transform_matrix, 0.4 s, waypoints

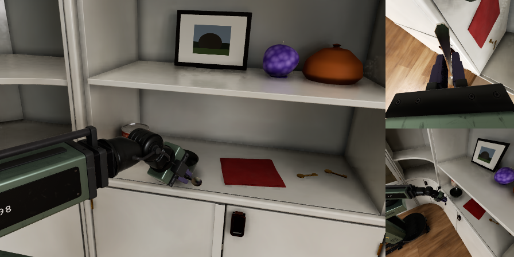R 519 -274 95, 61 -36 -71, 63 -32 71, 12. Camera -200 -437 506, 92 18 -35, 20 -98 4
matrix: 0.477 0.631 0.612 0.519 0.878 -0.320 -0.355 -0.274 -0.029 0.707 -0.707 0.095; gripper: 0.012

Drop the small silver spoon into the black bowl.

matrix: 0.353 0.638 0.684 0.632 0.935 -0.267 -0.234 -0.231 0.033 0.722 -0.691 0.098; gripper: 0.000
